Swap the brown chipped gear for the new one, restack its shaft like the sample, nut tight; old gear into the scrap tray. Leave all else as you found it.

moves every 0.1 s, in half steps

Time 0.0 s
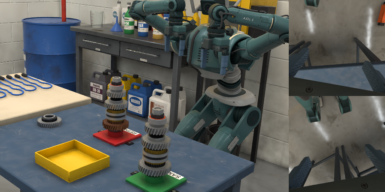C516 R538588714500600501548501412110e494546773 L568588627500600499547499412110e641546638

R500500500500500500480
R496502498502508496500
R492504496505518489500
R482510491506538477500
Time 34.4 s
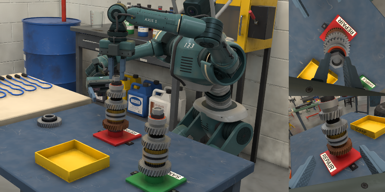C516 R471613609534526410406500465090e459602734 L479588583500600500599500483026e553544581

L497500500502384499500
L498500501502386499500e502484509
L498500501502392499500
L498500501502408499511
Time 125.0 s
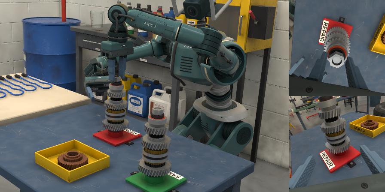C516 R469613611534526409406500465092e459604736 L479588583499600500442500418037e551552576

L500500500500384497500e502488506
L498500501499384498500
L500500500500384500500
L500500500502384499500e504488505
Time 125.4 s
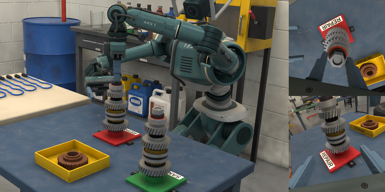C516 R469613611534526409406500465092e459604736 L478588583500600500522500402037e552550577

L502500499502384499500
L500498500500384500500
L500502500499384498500e503486508
L500500500500384497500
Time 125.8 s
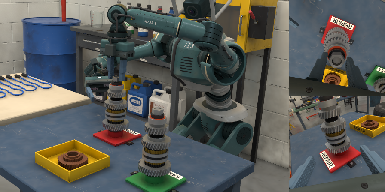C516 R469613611534526409406500465092e459604736 L479588583501600499587499451037e552547579

L498498501502384499500
L500500500500384500500e505484506
L500500500500384500500
L501500502502384499500
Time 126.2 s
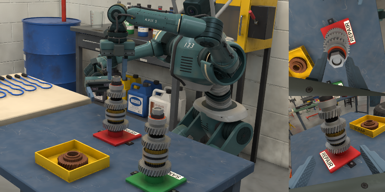C516 R469613611534526409406500465092e459604736 L478588583500600500595500531037e553544580

L500500500502384499500e502486509
L499500498499394498500
L500498500499410498500
L500500500500444500500
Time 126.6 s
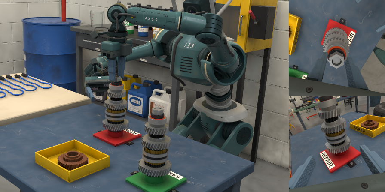C516 R469613611534526409406500465092e459604736 L478588583501600500552500585037e553542582

L500502500
hold
L500500500500500500463
hold
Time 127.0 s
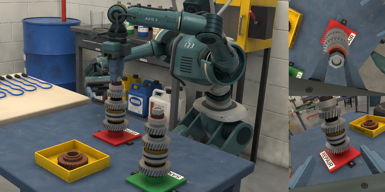C516 R469613611534526409406500465092e459604736 L478588583500600500549500587032e553542582

hold
hold
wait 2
L500500500500538500500e500500500
L500500500500574500500
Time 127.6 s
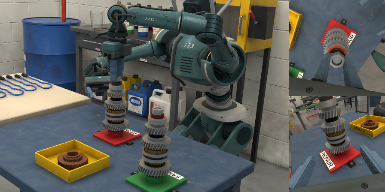C516 R469613611534526409406500465092e459604736 L479588583500600500550500586026e553542582

L500500500500600500500
L500500500501610502500e498514491
L500500500501614502500
L500500500500614503500
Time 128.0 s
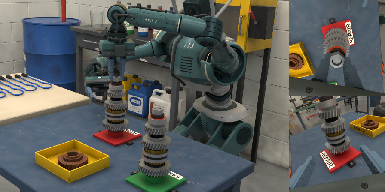C516 R469613611534526409406500465092e459604736 L479588583501600500598499521026e553544580

L500500500500616503500e500512493
L500500500500618503500
L500500500500618503500
L500500500500616503500e500512493
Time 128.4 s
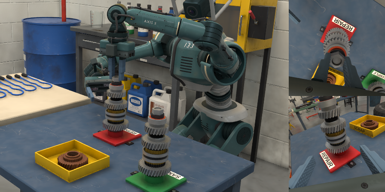C516 R469613611534526409406500465092e459604736 L479588583501600499581499442026e552548579

L500500500500616503500
L500500500501616502500
L500500500501616502500e499510496
L500500500501616502500
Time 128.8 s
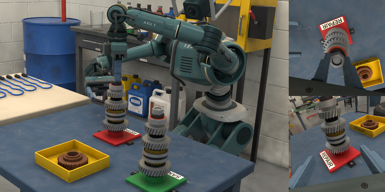C516 R469613611534526409406500465092e459604736 L479588583501600499522499403026e551550578

L500500500501618502500
L500500500502616503500e501510494
L500500500502618503500
L500500500501616502500
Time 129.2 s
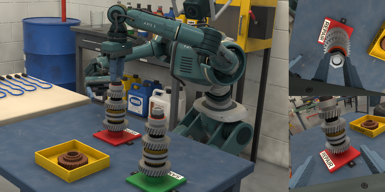C516 R469613611534526409406500465092e459604736 L478588583500600500434500425026e551552577

L500500500501616502500e499510496
L500500500501616502500
L500500500501616502500
L500500500501616502500e498510497
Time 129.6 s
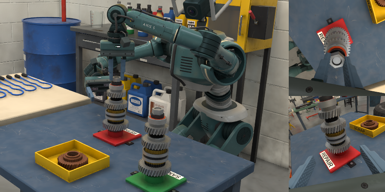C516 R469613611534526409406500465092e459604736 L478588583500600500401500488026e550555576

L500500500501618502500
L500500500502616503500e500506497
L500500500502606503500
L500500500502592503511
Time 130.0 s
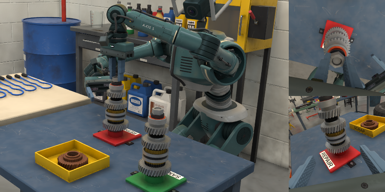C516 R469613611534526409406500465092e459604736 L478588583501600500423501564026e550556576

L500500500501558502500
hold
hold
hold
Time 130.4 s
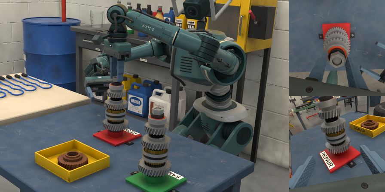C516 R469613611534526409406500465092e459604736 L478588583501600500449500586037e549557575

hold
L500500500500464500500
L500500500500426500500e506490501
L500500500500400500500
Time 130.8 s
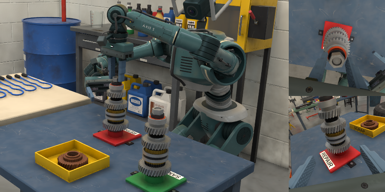C516 R469613611534526409406500465092e459604736 L478589583500600500430500571037e550556575

L500500500500390500500
L500500500502384499500e504490502
L500500500502382499500
L500498500499384498500
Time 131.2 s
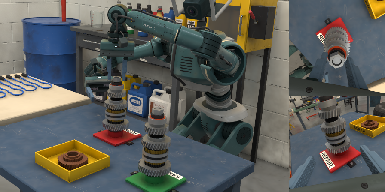C516 R469613611534526409406500465092e459604736 L478588583499600500401499488037e551554576

L500500500500386497500e504488505
L500500500500384497500
L500500500500384500500
L500500503500384500500e502490503
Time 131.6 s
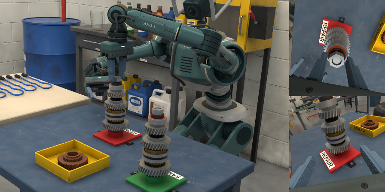C516 R469613611534526409406500465092e459604736 L478588583499600500442499418037e551552576

L500500500502382499500
L500500500502384499500
L500500500500384497500e502486506
L500500500500384497500
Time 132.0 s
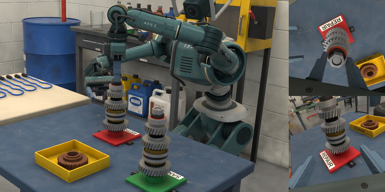C516 R469613611534526410406500465092e459604736 L478588583500600500522500402037e552550577

L500498500499384498500
L500500500500384500500e505486506
L500500500500382500500
L500500500502384499500
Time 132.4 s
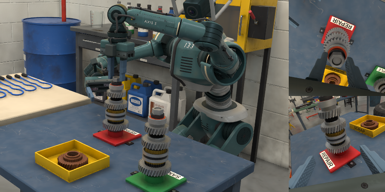C516 R469613611534526409406500465092e459604736 L478588583500600499587499451037e552547579

L500500500502384499500e502486506
L500500500502384499500
L501500502499386498500
L500500500499384498500e502484509
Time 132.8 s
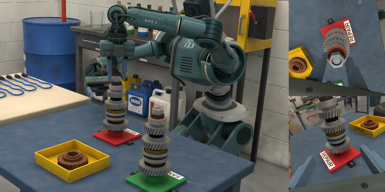C516 R469613611534526409406500465092e459604736 L479589583501600500595499531037e553545580

L498500501500386500500
L500498500500392500500
L500500500502410499500e502486509
L500500500502444499500
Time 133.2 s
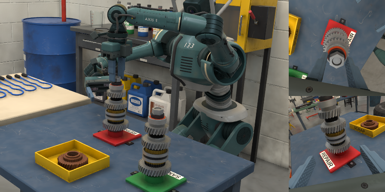C516 R469613611534526409406500465092e459604736 L478588583500600500552500585037e553542581

L500500500500478500500
hold
L500500500500500500463
hold
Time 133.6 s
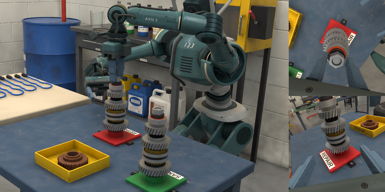C516 R469613611534526409406500465092e459604736 L478588583500600500548500587033e553541582

hold
L500500500500502500500
hold
hold
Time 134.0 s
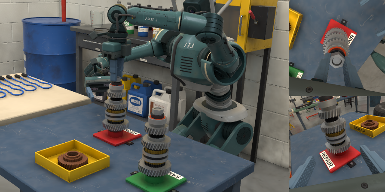C516 R469613611534526409406500465092e459604736 L478588583500600500549500587026e553541582

L500500500500528500500
L500500500500560500500
L500500500500588500500
L500500500500604503500e500512493
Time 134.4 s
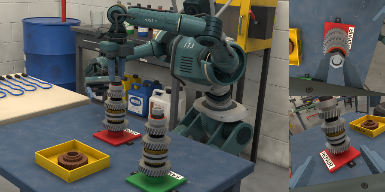C516 R469613611534526409406500465092e459604736 L478588583501600500583499556026e553543581

L500500500500612503500
L500500500500618503500e500512493
L500500500500616503500
L500500500500618503500
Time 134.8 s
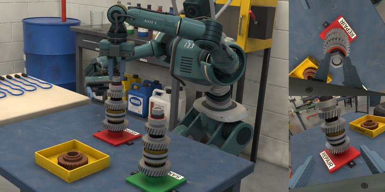C516 R469613611534526409406500465092e459604736 L479588583501600500597499476026e552546579

L499500498500616503500e498510494
L499500498500616503500
L499500498500616503500
L499500498500618503500e500512493
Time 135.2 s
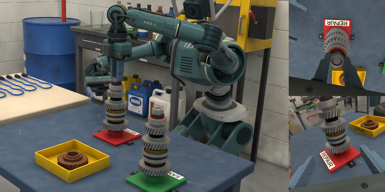C516 R469613611534526409406500465092e459604736 L479589583501600499557499418026e552549578

L497500500501618504500
L497500500501616504500
L498500501502616503500e501510494
L498500501501616502500
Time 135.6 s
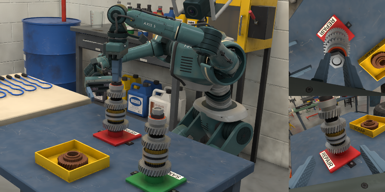C516 R469613611534526409406500465092e460604736 L479589583500600499478499402026e551551577

L498500501501618502500
L498500501501618502500e500510497
L498500501502618503500
L498500501502616503500
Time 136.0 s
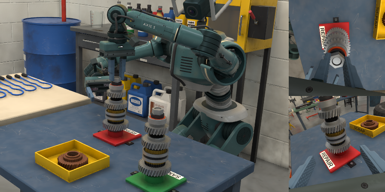C516 R469613611534526409406500465092e459604736 L479589583500600500408500461026e551553576

L498500501502618503500e499510496
L498500501501616502500
L500500503501616502500
L500500503501616502500e500508497
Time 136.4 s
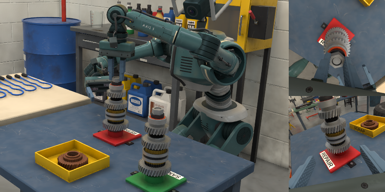C516 R469613611534526409406500465092e459604736 L478589583501600500409501542026e550556576

L501500502501618502500
L501500502502614503500
L501500502502600503500e500508497
L501500502501580502500
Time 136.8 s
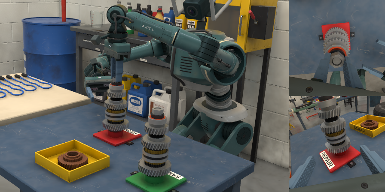C516 R469613611534526409406500465092e459604736 L478589583501600500455500589027e549557575

L501500502501548502500
hold
hold
hold
L500500500500506500532
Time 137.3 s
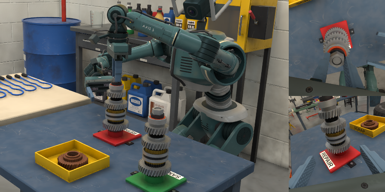C516 R469613611534526409406500465092e459604736 L478589583500600500472500596029e549557575

hold
hold
hold
hold
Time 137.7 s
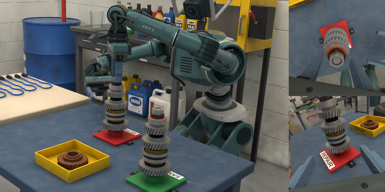C516 R469613611534526409406500465092e459604736 L478589583500600500474500597058e549557575

hold
L500494500
L500482500
L512462503500496500500
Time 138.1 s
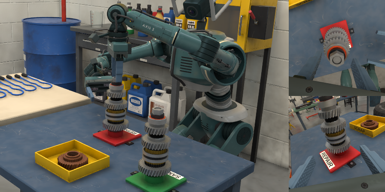C516 R469613611534526409406500465092e459604736 L478588583500600500475500597061e549557576

L530444507500490500500e522464503
L557440510500484500500e549456496
L584450512500480500500e579456488
L602466509500476500500e598466484
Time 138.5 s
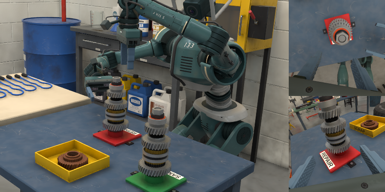C516 R469613611534526409406500465092e460604736 L487577585500600500467500594061e559549575

L609478506502474499500e606476485
L614486502502474499500e608492484
L615490496502474499500e605504486
L612492493502476499500e600514490
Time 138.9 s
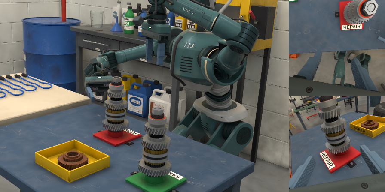C516 R469613611534526410406500465092e460604736 L512572586499600500448499585061e581547572

L606494491500476497500e588526491
L584496492499482498500e566526495
L555498494499488498500e546514501
L530500497502494499500e528502504
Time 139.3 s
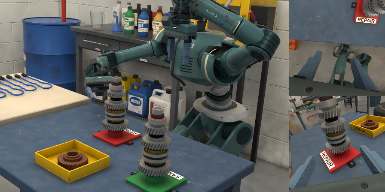C516 R469613611534526410406500465092e459604736 L529571584499600500438499578061e596551571

Le510498503
L502500499
L499500498499500498500
hold
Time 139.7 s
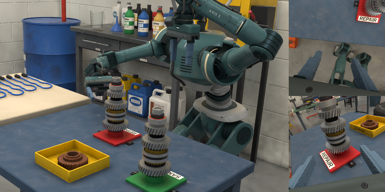C516 R469613611534526409406500465092e459604736 L532571584500600501436500577061e597551571

hold
hold
hold
hold
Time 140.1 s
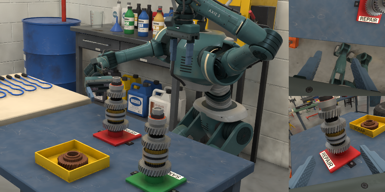C516 R469613611534526409406500465092e459604736 L532571584500600500436500577061e597551571

hold
hold
hold
hold
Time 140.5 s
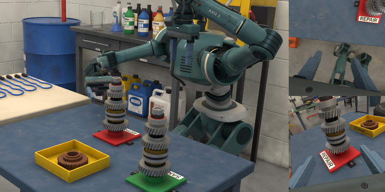C516 R469613611534526409406500465092e459604736 L531571584500600500436500577061e597551571

done
